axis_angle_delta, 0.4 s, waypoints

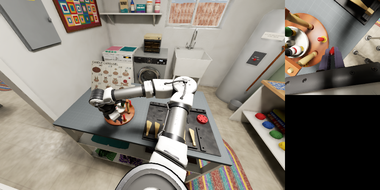R 560 230 940, 22 -20 -95, -64 -77 1, 11. Base. Camera 252 18 1441, 73 16 -66, 21 -98 0

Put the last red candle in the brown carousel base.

position: -0.1 9.9 -1.0; rotation: 0.06 0.01 -1.00 3.4; gripper: 0.0
